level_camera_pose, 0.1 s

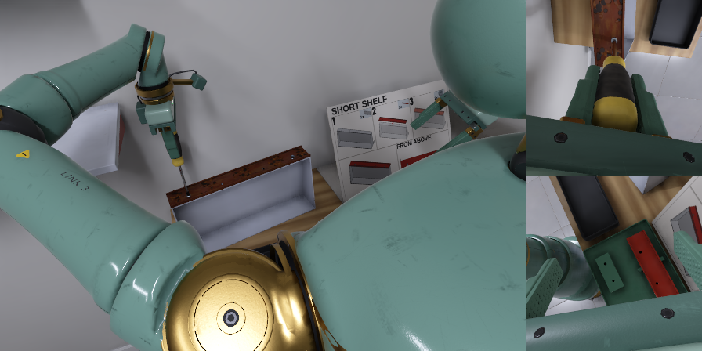R 348 423 584, -66 75 -4, -5 0 100, 110. L -223 385 548, 0 100 0, 21 0 -98, 29. Base. Camera 1568, -5 66 75, 100 7 0
R587606396434575496495500600110 L444596387500600500521500402029 B500500500

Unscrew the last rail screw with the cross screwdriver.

L444597387500600500558500418000
